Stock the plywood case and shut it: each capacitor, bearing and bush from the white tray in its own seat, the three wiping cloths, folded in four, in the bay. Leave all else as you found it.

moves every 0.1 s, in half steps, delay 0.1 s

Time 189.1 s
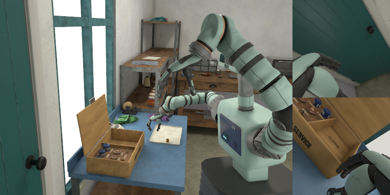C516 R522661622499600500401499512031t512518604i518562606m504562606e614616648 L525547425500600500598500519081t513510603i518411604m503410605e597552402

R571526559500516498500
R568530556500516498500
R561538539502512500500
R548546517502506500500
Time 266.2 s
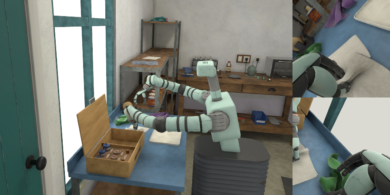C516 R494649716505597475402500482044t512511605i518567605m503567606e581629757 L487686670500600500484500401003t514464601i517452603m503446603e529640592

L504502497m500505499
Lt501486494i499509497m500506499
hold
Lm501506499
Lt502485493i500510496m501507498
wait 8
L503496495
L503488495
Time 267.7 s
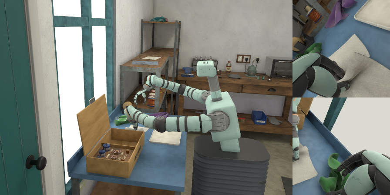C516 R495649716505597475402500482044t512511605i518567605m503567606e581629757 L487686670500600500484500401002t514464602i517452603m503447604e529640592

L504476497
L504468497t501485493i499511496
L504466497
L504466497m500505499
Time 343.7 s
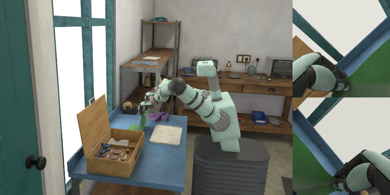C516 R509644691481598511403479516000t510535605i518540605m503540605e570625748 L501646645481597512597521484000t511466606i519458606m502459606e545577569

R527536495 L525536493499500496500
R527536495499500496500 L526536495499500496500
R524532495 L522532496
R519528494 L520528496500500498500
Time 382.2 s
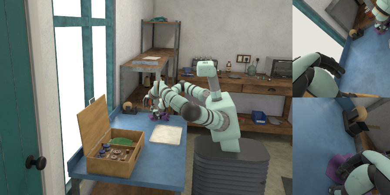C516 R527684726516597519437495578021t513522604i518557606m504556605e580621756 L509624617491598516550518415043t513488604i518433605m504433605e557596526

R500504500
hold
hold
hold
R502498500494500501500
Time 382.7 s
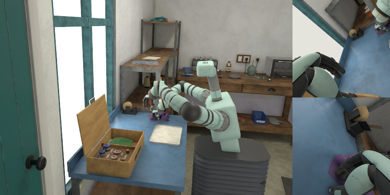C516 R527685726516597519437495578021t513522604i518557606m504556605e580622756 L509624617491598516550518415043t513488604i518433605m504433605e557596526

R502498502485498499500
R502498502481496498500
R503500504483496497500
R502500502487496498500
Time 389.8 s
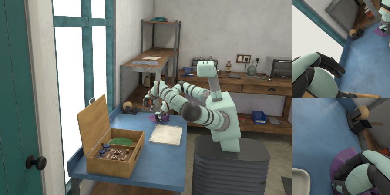C516 R532686717511598515439495579002t513534603i517547604m504550604e577622754 L509624617491598516550518415043t513488604i518433605m504433605e557596526

R502502502t502513495i500492497
hold
Ri499492497m500498499
R502498500t500491503i500504502m500504502
Rt501499501i500501500m500501501
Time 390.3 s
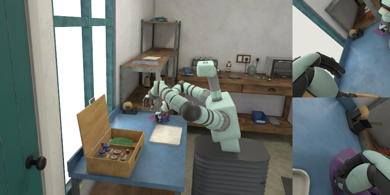C516 R532686718511598515439495579000t512539601i518545603m504546603e578622754 L509624617491598516550518415043t513488604i518433605m504433605e557596526

Rt502507497i500495498m500498500
Rt503515493i499492496m500495498
Ri499492497
R502498500t502511495i499493497
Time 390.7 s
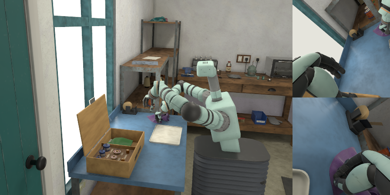C516 R532686718511598515439495579000t512540601i517546603m504545603e578622754 L509624617491598516550518415043t513488604i518433605m504433605e557596526

Rt502509496
R502492500t502506498i500495498m500499500
R502484500t502498501i500499500m500502501
R502478500t501487503i501507502m500509502
R502472500t501489503i500505502m500505502
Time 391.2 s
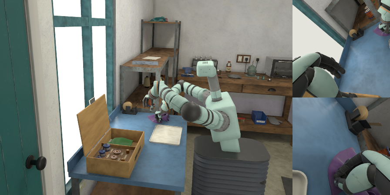C516 R532684718511598515439495579000t512537603i517547604m503547604e578620754 L509624617491598516550518415043t513488604i518433605m504433605e557596526

R501474506498500502500t500487502i500508501m500508501
R499482516495498505500m500504500
R498490523493498507500t500493500i500505500m500505500
R500496522493498507500t500490500i500509500m500509500
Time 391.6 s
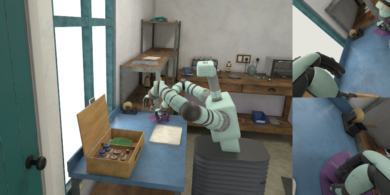C516 R531680720508599512438496578018t512524604i517555605m503555605e583619757 L509624617491598516550518415043t513488604i518433605m504433605e557596526

R501498516495498505500t500490500i500510500m500510500
R501500506
R500502500
R500506498
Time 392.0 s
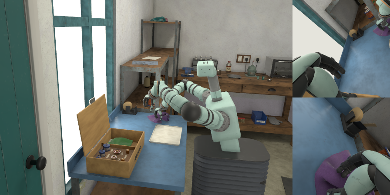C516 R531681723506599509437496578036t512515604i518564605m503564605e586619759 L509624617491598516550518415043t513488604i518433605m504433605e557596526

R502508500
R504510499
R502512500
R502510500
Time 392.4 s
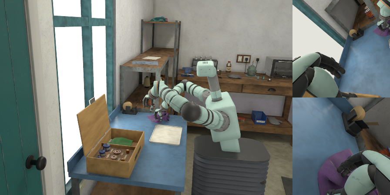C516 R531684722506599509437496578037t512514604i518565605m503564605e585621759 L509624617491598516550518415043t513488604i518433605m504433605e557596526

R502506500
hold
hold
hold
R502490500
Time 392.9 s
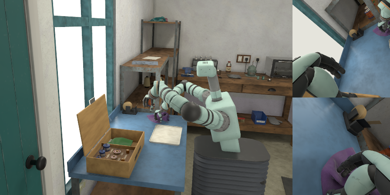C516 R531685722506599509437496578037t512514604i518565605m503564605e585621759 L509624617491598516550518415043t513488604i518433605m504433605e557596526

R502486500i500499500m500499500
R502482500
R504478499t500504500i500498500m500497500
R505476495m500499500
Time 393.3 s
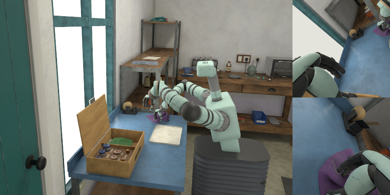C516 R531682723506599509437496578037t512514604i517564605m503564605e586620759 L509624617491598516550518415043t513488604i518433605m504433605e557596526

R506478491t501509499i500495500m500498500
R507484493t500503500i500496500m500497500
R507490495t501506499i500496499
Rt500499500i500499500
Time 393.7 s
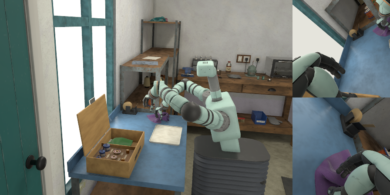C516 R532679721506599509437496578027t513521604i517560605m503561605e586618759 L509624617491598516550518415043t513488604i518433605m504433605e557596526

hold
hold
R499496494501490504500
R496496493504482507500t500504500i500497500m500498500
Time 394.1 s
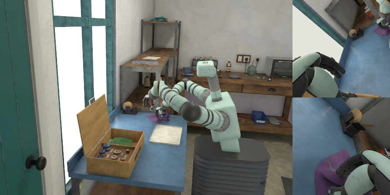C516 R532678721504599510435495576026t513520604i517559605m503560605e586618759 L509624617491598516550518415043t513488604i518433605m504433605e557596526

R500498492505488507500t500501500i500498500
R505502493505496507500t500503500i500495500m500495500
R507504493505498507500t500503500i500495500m500495500
R507504493507500507500t500506500m500495500
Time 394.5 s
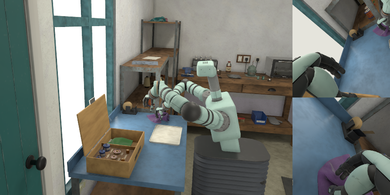C516 R532679719498599514431489572019t513523604i517555605m503555605e586619759 L509624617491598516550518415043t513488604i518433605m504433605e557596526

R507504495507500507500t500503500i500495500m500495500
R507506495505500507500t500503500i500495500m500495500
R505508497t500503500m500496500
R504512499502500500500
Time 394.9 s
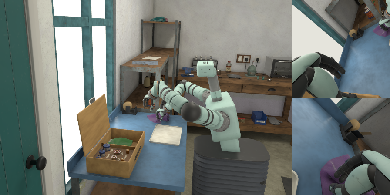C516 R532681718494598518432483571009t513527604i517549605m503550605e584621758 L509624617491598516550518415043t513488604i518433605m504433605e557596526

R502512500t499503500
R502510500t500504499i500496499m500498499
R502508500t499500500i501500500m500499500
R502504500t500503499i500497499m500498499
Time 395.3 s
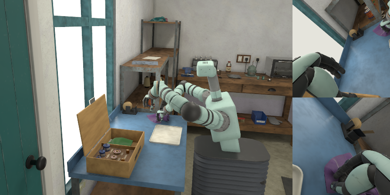C516 R532684719495598518432483571004t513531604i518546605m504548605e583623758 L509624617491598516550518415043t513488604i518433605m504433605e557596526

Rt501508497i500495498m500497499
Rt500499500i499500500m500501500
Rt500503500i500498500m500499500
Rt501507498i500496498m500498499
R502498500t501509497i500494498m500497499
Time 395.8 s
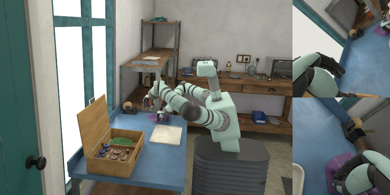C516 R532685719495598518432483571000t513533603i517545604m504547604e583623758 L509624617491598516550518415043t513488604i518433605m504433605e557596526

R504500499t500496502i500504501m500502501
R504500499500502502500
R502500500t500495502
R502502500500500500500
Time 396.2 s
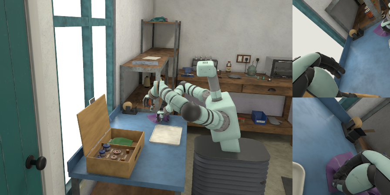C516 R533685719494598519433482572003t513532604i518547605m503547605e582623758 L509624617491598516550518415043t513488604i518433605m504433605e557596526

R502502500
R502500500t500497500i500503500m500503500
R500500500
R498500502498500498500t500496500
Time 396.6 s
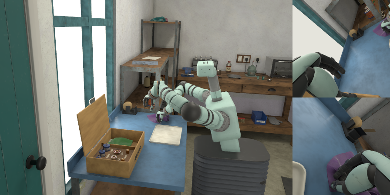C516 R533686719494598519432482572005t513531604i518549605m503549605e582624758 L509624617491598516550518415043t513488604i518433605m504433605e557596526

R499500504t500494500i500503500m500503500
R499500504t501493500
R499500504500500498500t501492500i500504500m500504500
R499500504498500498500t501492500
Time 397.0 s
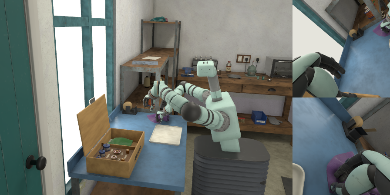C516 R532686719495598517432484572012t512527604i518552605m503552605e583624758 L509624617491598516550518415043t513488604i518433605m504433605e557596526

R499500504498500498500t501490501i500504500m500504500
R499500504t501490501i500504500m500504500
R499500504498500498500t501489501i500504500m500505500
R499500504t501489501i500504500m500504500
